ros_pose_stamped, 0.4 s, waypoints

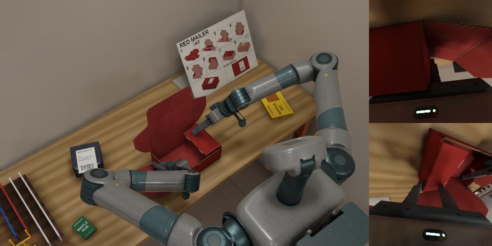R 601 -101 92, 39 44 -81, -27 89 36, 56. L 588 124 34, 84 7 -55, -8 100 0, 2. Base. Camera -232 549 1413, 52 -36 -77, -57 -82 0
right_pose: {position: {x: 0.6006, y: -0.1007, z: 0.0919}, orientation: {x: -0.090, y: 0.947, z: 0.211, w: 0.225}}
right_gripper: {position: 0.0557}
left_pose: {position: {x: 0.5877, y: 0.1243, z: 0.0341}, orientation: {x: -0.035, y: 0.878, z: 0.020, w: 0.476}}
left_gripper: {position: 0.0024}
base: {forward: 0.0000, left: 0.0000, turn_left: 0.000}

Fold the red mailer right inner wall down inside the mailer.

right_pose: {position: {x: 0.6045, y: -0.0944, z: 0.0635}, orientation: {x: -0.054, y: 0.928, z: 0.021, w: 0.367}}
right_gripper: {position: 0.0556}
left_pose: {position: {x: 0.5889, y: 0.1244, z: 0.0301}, orientation: {x: -0.033, y: 0.872, z: 0.019, w: 0.489}}
left_gripper: {position: 0.0000}
base: {forward: -0.0001, left: 0.0000, turn_left: 0.000}
